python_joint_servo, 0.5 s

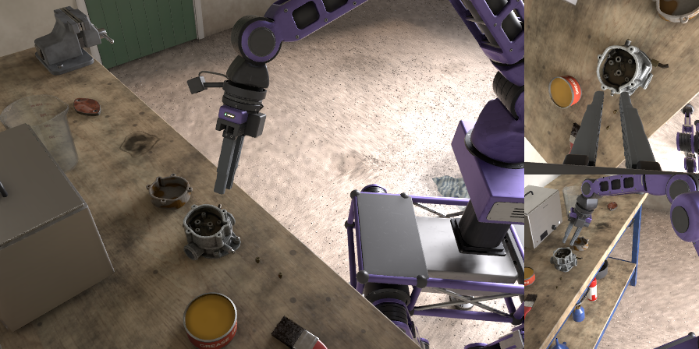R joints -8 37 20 76 7 49 -144, 607 299 1032, 20 39 -90, -25 -86 -43, 20. Torso joints 92. Camera 490 824 1548, 7 -73 -68, -100 -10 0
arm.servo_j([-0.138, 0.641, 0.351, 1.326, 0.117, 0.859, -2.511])
arm.gripper.move(0.020)
torso.move(0.092)

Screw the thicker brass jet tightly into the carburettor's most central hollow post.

arm.servo_j([-0.217, 0.510, 0.337, 1.597, -0.350, 0.450, -2.783])
torso.move(0.091)
